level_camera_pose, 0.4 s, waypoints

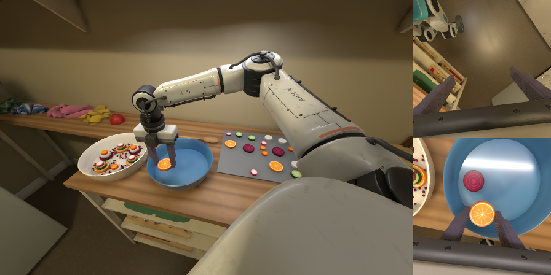R -161 405 361, 1 100 0, 99 -1 -14, 57. L -487 110 -220, 0 100 0, -73 0 -68, 128. Base. Head -43 38. Camera 1345, 0 61 79, 100 0 0
R460601340501600500599499486057 L378528195500600500427500432128 B500500500 E500500

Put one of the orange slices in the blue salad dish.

R460604340500600500599500486056
